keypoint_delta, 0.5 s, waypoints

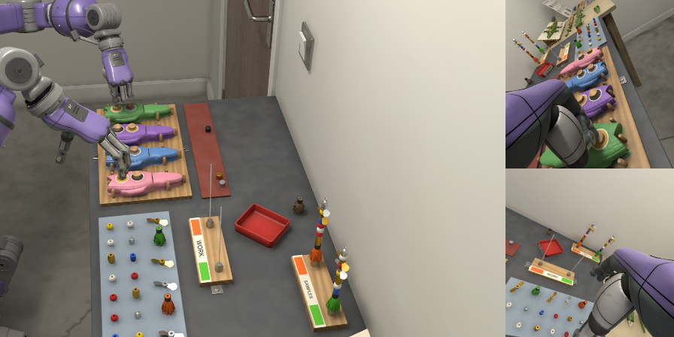R -246 786 927, 0 100 0, 100 0 -7, 96, tips 15 -12 123, 21 106 124, 4 106 125, -13 107 122. L -301 1023 1449, 1 100 -1, -45 2 90, 0, tips 21 -44 80, 18 -44 123, 6 -44 74, -10 -40 66. Base. Camera 1088, 4 65 76, 100 -6 0

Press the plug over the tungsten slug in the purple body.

R501500502501499499501499499 L514488430497499502497500502t500499500i499496501m500500500r500500500 B500500500
